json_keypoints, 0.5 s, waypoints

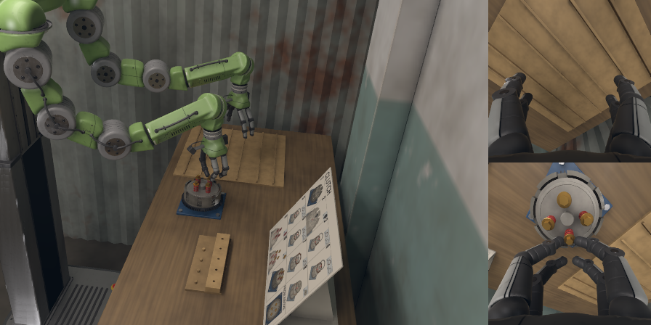R 556 14 101, 7 6 -100, -64 77 0, 15, tips 19 -16 146, 18 15 146, -18 11 146, -18 -12 146. L 593 342 121, 0 0 -100, -71 71 0, 126, tips 18 76 146, 18 -76 146, -18 -71 147, -18 72 147. Base. Camera 716 -1354 975, -4 86 -51, 99 9 8
{"right": {"points": [547.1, 6.6, 220.5, 567.0, 0.6, 101.0, 545.0, 27.2, 101.0], "thumb": [18.7, -15.6, 146.4], "index": [18.4, 15.0, 146.0], "middle": [-18.4, 11.5, 145.7], "ring": [-18.4, -11.9, 145.7]}, "left": {"points": [593.4, 342.3, 241.4, 541.4, 393.5, 121.3, 645.0, 290.4, 121.5], "thumb": [18.4, 76.2, 146.0], "index": [18.4, -75.5, 146.2], "middle": [-18.4, -71.4, 146.7], "ring": [-18.4, 71.5, 146.6]}, "base": [0.0, 0.0, 0.000]}

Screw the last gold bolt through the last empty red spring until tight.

{"right": {"points": [541.6, 8.9, 220.4, 556.1, 23.6, 101.0, 522.4, 16.7, 101.0], "thumb": [18.7, -15.3, 146.3], "index": [18.4, 14.9, 147.0], "middle": [-18.4, 15.4, 146.7], "ring": [-18.4, -15.3, 146.2]}, "left": {"points": [593.2, 342.0, 241.5, 541.2, 393.3, 121.5, 644.8, 290.3, 121.6], "thumb": [18.4, 75.7, 146.0], "index": [18.4, -76.3, 145.7], "middle": [-18.4, -71.1, 146.8], "ring": [-18.4, 71.9, 146.7]}, "base": [0.1, 0.0, 0.000]}
